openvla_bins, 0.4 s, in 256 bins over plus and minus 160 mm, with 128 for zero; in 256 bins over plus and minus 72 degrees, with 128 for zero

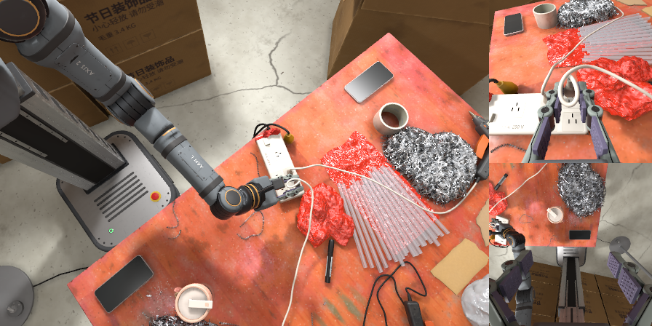R -178 268 388, 1 27 96, -77 61 -16, 106. L 138 59 942, 79 -16 59, 34 91 -21, 21. Camera 1012, -1 -27 -96

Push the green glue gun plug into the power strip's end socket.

128 128 128 128 128 128 255 128 127 128 128 128 128 28
